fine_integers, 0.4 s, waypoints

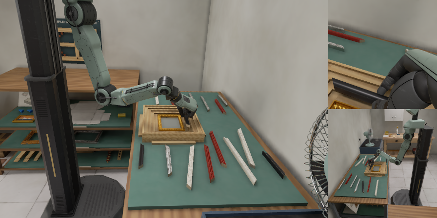R 609 -87 83, 3 42 -91, 100 -8 0, 4, tips 20 40 149, 22 71 150, 8 54 76, -13 52 67. Base. Camera 374 -1217 614, 9 91 -40, 100 -8 4
60918,-8748,8342,-20598,-19091,-4550,372,1989,3953,14873,2163,7067,15012,800,5403,7579,-1332,5211,6723,0,0,0

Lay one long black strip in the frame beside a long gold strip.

61133,-8755,7628,-20636,-19837,-5341,53,2294,5746,14343,2414,5381,14339,798,5402,7565,-1331,5220,6726,60,0,-7
